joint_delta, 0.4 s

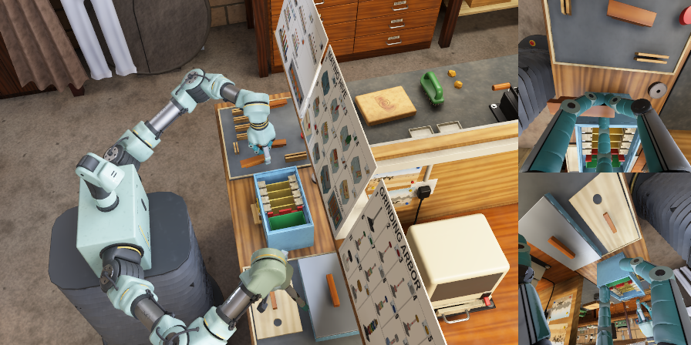R joints 129 56 -98 84 -100 122 54, 484 -321 229, 13 34 -93, -50 84 23, 101, tips 0 -109 130, 29 16 146, -29 17 147. L joints 114 32 -89 86 -119 129 47, 525 173 150, 5 0 -100, 81 59 4, 16, tips 0 8 146, 7 -4 147, -27 -17 147. Torso joints 234. Base. Camera 414 -936 1527, 5 60 -80, 98 -16 -7

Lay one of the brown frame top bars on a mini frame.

R500500500500500500500501t500500500i500500500m500500500 L525326499330502487472485t500495498i494500497m512507496 B500500500
